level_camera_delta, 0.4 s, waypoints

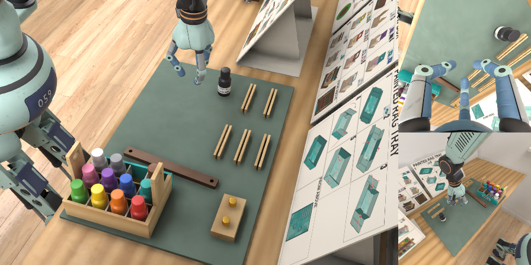R -2 671 856, 0 100 -1, 99 -1 -16, 38, tips 0 -27 146, 23 14 147, -23 14 146. Base. Camera 821, 1 72 70, 100 -2 0

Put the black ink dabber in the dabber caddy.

R576515580501498499499t500501500i500500500m500500500 B500500500
